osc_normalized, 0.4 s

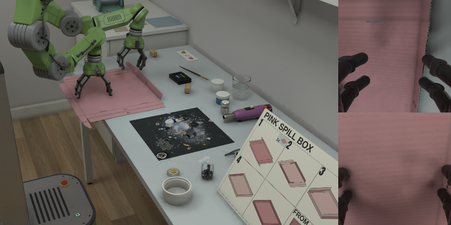R 298 21 771, -9 0 -100, -100 3 9, 126, tips 18 -71 147, 18 71 147, -18 71 146, -18 -71 146. L 520 148 814, -18 0 -98, 98 -2 -18, 73, tips 19 45 147, 18 -44 147, -18 -44 147, -18 44 147. Base. Camera -172 -1749 1651, 38 80 -48, 91 -42 1

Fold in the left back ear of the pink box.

[-0.002, 0.001, 0.001, 0.000, 0.000, 0.000, -1.00, 0.000, 0.000, 0.000, 0.000, 0.000, 0.000, 0.000, 0.000, 0.000, 0.000, 0.000, 0.000, -0.020, 0.434, 0.070, -0.004, -0.181, -0.002, -0.35, 0.000, 0.036, 0.001, 0.000, -0.039, 0.000, 0.000, -0.039, 0.000, 0.000, 0.032, 0.001, 0.000, 0.000, 0.000]
